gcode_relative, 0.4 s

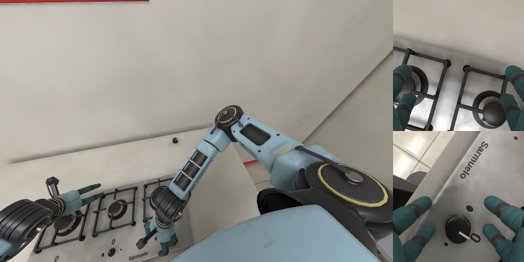R 217 67 49, -14 40 -91, 94 33 0, 56, tips 19 -37 131, 19 36 131, -19 37 131, -19 -37 131. L 459 270 134, 50 0 -87, 0 -100 0, 102, tips 19 59 131, 19 -59 131, -19 -59 131, -19 59 131. Base. Camera 123 -37 670, 59 -33 -74, -48 -87 0

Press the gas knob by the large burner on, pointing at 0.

T1 G91 G1 X25.6 Y9.2 Z12.8 A0.0 B0.0 C0.0 S58.2
T1 M100 (middle) 0.0 -0.9 0.1
T2 G91 G1 X0.0 Y0.0 Z0.0 A0.0 B0.0 C0.0 S101.9
